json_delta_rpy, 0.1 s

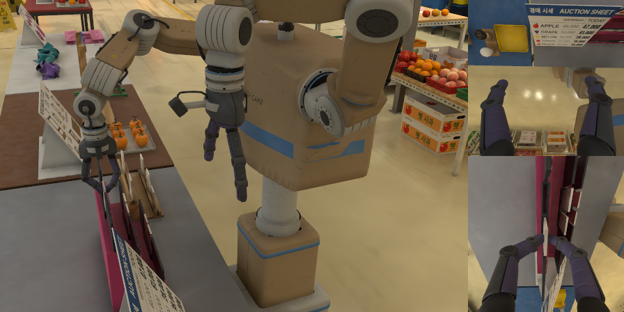R 456 -123 256, -4 0 -100, -100 6 4, 0, tips 0 -9 145, 0 7 146. L 312 355 510, 0 0 -100, 0 -100 0, 126, tips 0 75 146, 0 -74 147. Base. Camera 579 1021 888, -35 -83 -44, -92 39 2

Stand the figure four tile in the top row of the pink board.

{"right": {"position": {"x": -0.4, "y": 0.0, "z": -0.6}, "thumb": {"thumb_x": 0.0, "thumb_y": -4.5, "thumb_z": 2.0}, "index": {"index_x": 0.0, "index_y": 6.0, "index_z": 2.5}}}
